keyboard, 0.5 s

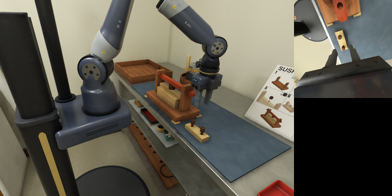R 231 315 582, -1 100 1, 90 0 44, 40. Base. Camera 471, 1 46 89, 100 -2 0

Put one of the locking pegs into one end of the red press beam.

> d8 f56 s36
